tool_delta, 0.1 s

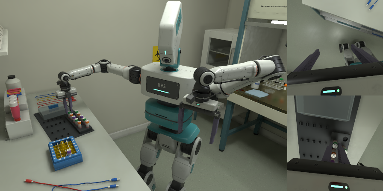R -518 707 1293, 0 100 0, 77 0 63, 20. L 227 501 729, 0 100 0, -83 0 56, 128. Base. Camera 781, 1 41 91, 100 -2 0

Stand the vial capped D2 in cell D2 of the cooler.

R500500495500500500480 B500500500
